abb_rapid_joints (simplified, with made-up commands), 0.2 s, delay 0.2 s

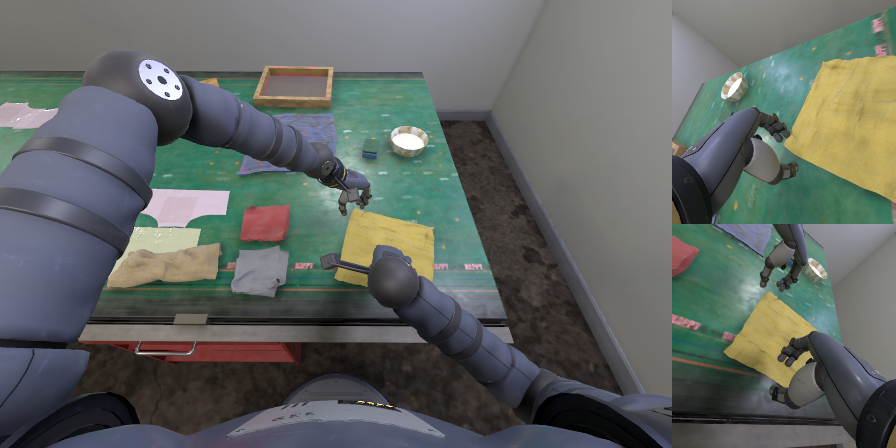R joints 10 20 -49 130 -10 -107 65, 374 -89 925, -6 5 -100, 95 -29 -7, 38, tips 15 20 124, 24 74 125, 6 74 125, -10 40 66, -21 39 59. L joints 99 -1 -145 72 -49 11 174, 584 -45 918, -6 4 -100, -59 80 7, 40, tips 15 -20 125, 24 -74 126, 6 -74 125, -10 -40 66, -21 -39 59. Torso joints 799. Base. Head 0 55. Camera 122 0 1499, 57 0 -82, 0 -100 0
T_ROB_R: MoveAbsJ [10.4,20.0,-49.3,129.9,-9.6,-107.0,65.3], v10, fine, tool0;
T_ROB_R: g_MoveTo 38.2;
T_ROB_R: Set_thumb [15.3,20.3,124.2];
T_ROB_R: Set_index [23.7,73.6,125.3];
T_ROB_R: Set_middle [6.2,73.6,125.0];
T_ROB_R: Set_ring [-9.9,40.1,66.2];
T_ROB_R: Set_little [-20.8,39.5,59.1];
T_ROB_L: MoveAbsJ [98.9,-0.9,-144.6,72.0,-48.7,10.9,173.8], v10, fine, tool0;
T_ROB_L: g_MoveTo 39.7;
T_ROB_L: Set_thumb [14.7,-19.5,124.6];
T_ROB_L: Set_index [23.5,-74.3,125.5];
T_ROB_L: Set_middle [6.5,-74.1,125.2];
T_ROB_L: Set_ring [-9.8,-40.1,66.2];
T_ROB_L: Set_little [-21.4,-39.0,59.4];
Set_torso [798.7];
Set_base [0.0,0.0,0.0];
Set_head [0.0,55.0];

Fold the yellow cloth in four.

T_ROB_R: MoveAbsJ [8.1,26.2,-44.5,132.6,-6.0,-102.2,63.9], v150, fine, tool0;
T_ROB_R: g_MoveTo 38.5;
T_ROB_R: Set_thumb [15.5,20.2,124.2];
T_ROB_R: Set_index [23.7,73.6,125.2];
T_ROB_R: Set_middle [6.5,73.5,124.8];
T_ROB_R: Set_ring [-10.0,40.2,66.9];
T_ROB_R: Set_little [-20.6,39.5,59.1];
T_ROB_L: MoveAbsJ [100.2,-1.3,-146.4,73.6,-46.0,8.8,173.5], v40, fine, tool0;
T_ROB_L: g_MoveTo 40.0;
T_ROB_L: Set_thumb [14.8,-20.1,123.9];
T_ROB_L: Set_index [23.4,-74.5,125.6];
T_ROB_L: Set_middle [6.4,-74.6,125.2];
T_ROB_L: Set_ring [-9.8,-40.1,66.3];
T_ROB_L: Set_little [-20.9,-39.0,58.6];
